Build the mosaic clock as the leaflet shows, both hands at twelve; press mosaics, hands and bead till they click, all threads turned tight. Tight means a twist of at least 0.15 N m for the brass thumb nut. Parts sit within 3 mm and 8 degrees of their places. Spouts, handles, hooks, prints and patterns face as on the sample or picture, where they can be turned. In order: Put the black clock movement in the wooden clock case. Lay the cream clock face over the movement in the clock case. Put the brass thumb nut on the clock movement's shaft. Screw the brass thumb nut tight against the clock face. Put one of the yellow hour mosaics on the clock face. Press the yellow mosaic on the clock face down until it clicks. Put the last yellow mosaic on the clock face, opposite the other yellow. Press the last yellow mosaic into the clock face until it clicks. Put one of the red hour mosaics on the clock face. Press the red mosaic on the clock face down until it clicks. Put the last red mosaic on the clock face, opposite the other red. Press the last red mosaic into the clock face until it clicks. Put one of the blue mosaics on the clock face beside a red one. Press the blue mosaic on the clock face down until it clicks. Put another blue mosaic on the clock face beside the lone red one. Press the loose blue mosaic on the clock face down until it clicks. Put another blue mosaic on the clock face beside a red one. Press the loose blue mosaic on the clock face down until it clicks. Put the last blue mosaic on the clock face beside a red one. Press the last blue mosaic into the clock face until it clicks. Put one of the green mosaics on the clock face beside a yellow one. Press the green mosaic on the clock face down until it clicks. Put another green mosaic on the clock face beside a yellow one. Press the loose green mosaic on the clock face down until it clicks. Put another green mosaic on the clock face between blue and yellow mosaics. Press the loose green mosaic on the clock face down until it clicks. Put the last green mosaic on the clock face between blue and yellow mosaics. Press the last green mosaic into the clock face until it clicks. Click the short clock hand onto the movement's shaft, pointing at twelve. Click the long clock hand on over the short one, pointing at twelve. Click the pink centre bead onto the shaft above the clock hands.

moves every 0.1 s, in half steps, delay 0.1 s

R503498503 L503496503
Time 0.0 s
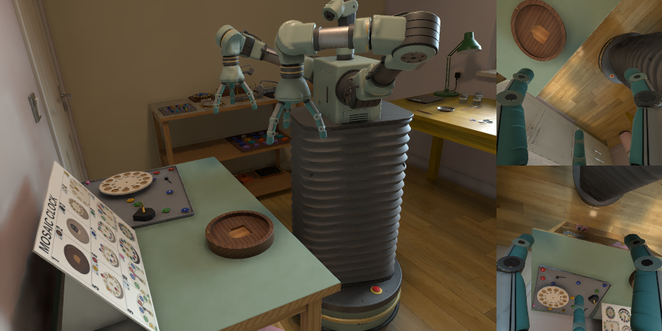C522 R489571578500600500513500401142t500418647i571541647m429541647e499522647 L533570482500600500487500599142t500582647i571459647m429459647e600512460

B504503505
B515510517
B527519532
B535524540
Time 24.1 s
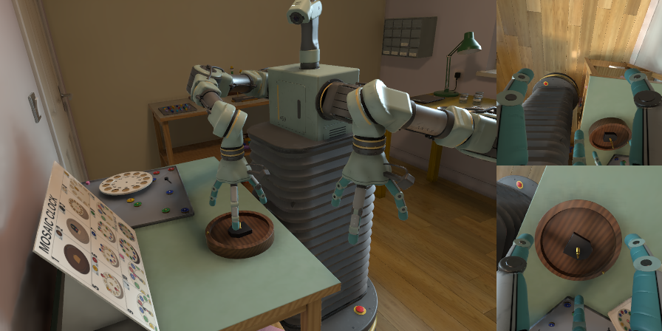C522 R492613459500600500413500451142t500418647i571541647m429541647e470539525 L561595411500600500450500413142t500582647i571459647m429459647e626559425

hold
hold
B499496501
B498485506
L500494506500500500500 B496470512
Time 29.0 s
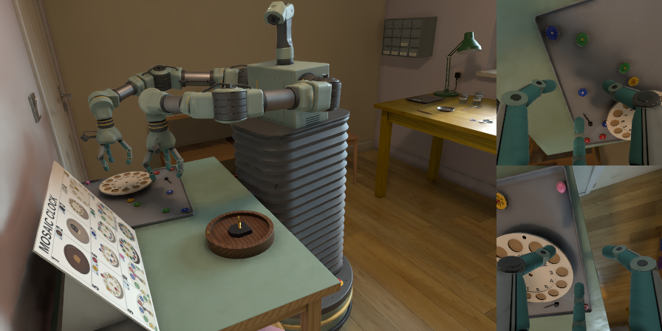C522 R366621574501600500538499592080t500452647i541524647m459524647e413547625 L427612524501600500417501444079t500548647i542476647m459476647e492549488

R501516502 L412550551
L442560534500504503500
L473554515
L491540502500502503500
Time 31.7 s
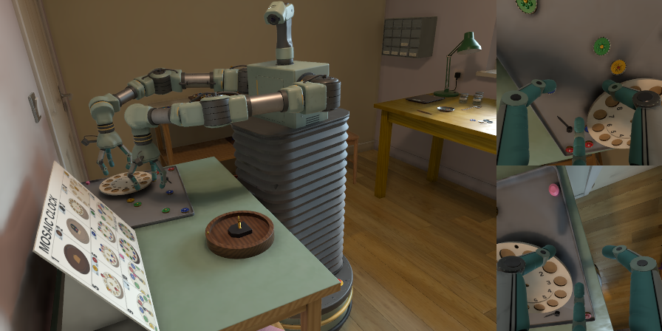C522 R365625574500600500541500591080t500452647i541524647m459524647e413550625 L412625532500600500415500448079t500548647i542476647m459476647e480558511

R510524496 L498526510
R515518492 L495520510
R518508490 L494510511
R516500491 L495502510
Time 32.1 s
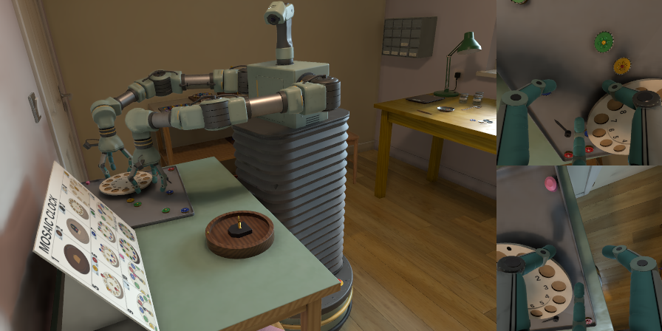C522 R366629573500600500541500591080t500452647i541524647m459524647e413553625 L411629534500600500415500448079t500548647i542476647m459476647e479561514

R513496494 L497496508
L498496504
R507496496 L501496504t500501500
hold
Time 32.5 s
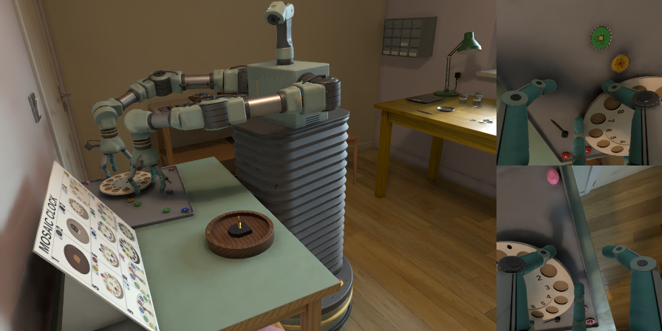C522 R367629573500600500541500591080t500452647i541524647m459524647e413553625 L410630535500600500415500447079t500547647i542476647m459476647e478562517

hold
R507494496 L504492502
R507488496 L504488502t500502500
R507480496 L504480502m499501500
R507470496 L504470505t500503500
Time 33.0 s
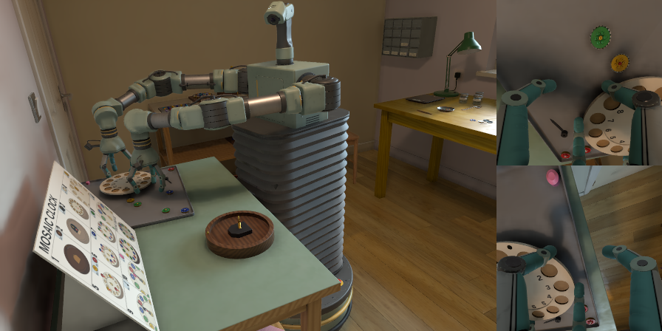C522 R367629572500600500542500591079t500453647i541524647m459524647e413552625 L410629535500600500415500447079t500547647i542476647m459475647e478562517

R507458496t500498500 L504458505
R507450496 L505450503
R507446496 L504446502m498501500
R507444496 L504444502
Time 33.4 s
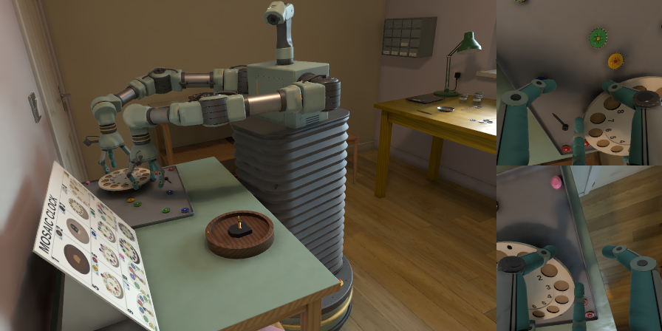C522 R367624572500600500542500591080t500453647i541524647m459524647e413549625 L410624535500600500415500447079t500548647i542476647m459476647e478558517

R509448498 L503450503
R509454498t500498500 L504454505t500502499
R509466498 L504466505
R507476496 L505474503
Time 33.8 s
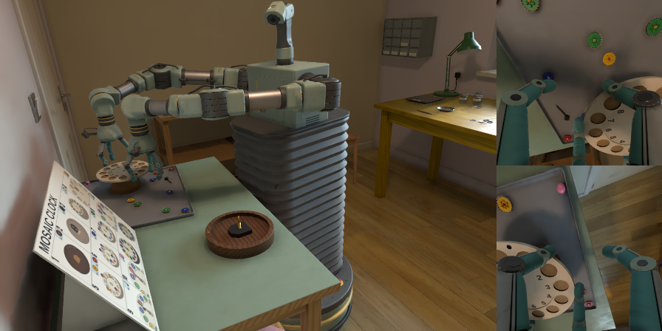C522 R367616573500600500542500591080t500452647i541524647m459524647e413545626 L410617535500600500415500447079t500548646i542476647m459476647e478554516

hold
Lt500503501
hold
R507494496 Lt500502501
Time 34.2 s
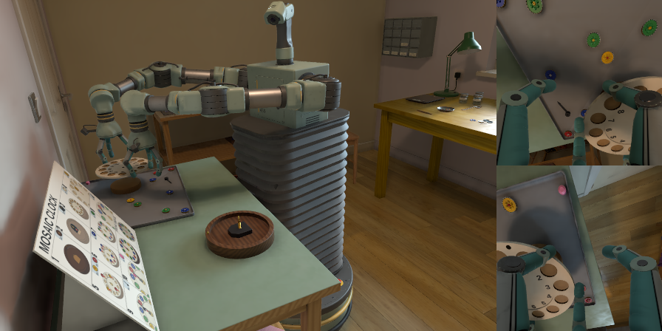C522 R367614573500600500542500591080t500452646i541524647m459524647e413544626 L410614535500600500415500447080t500548646i542476647m458476647e479552516

hold
hold
B500502500
B499507499
Lt500501500 B498509499
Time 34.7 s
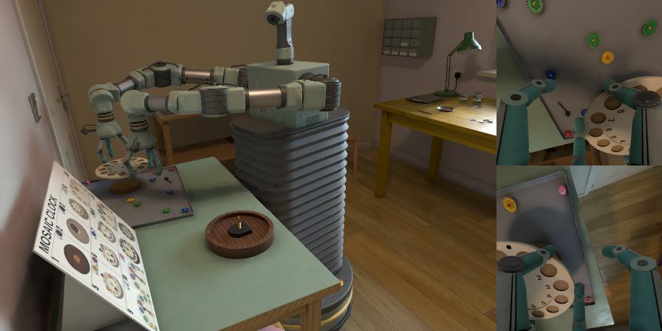C522 R367614572500600500542500591080t500452646i541524647m459524647e414544626 L410614535500600500415500447080t500549647i542476647m458476647e479552516

B498507499
L506494500m499500500
hold
hold
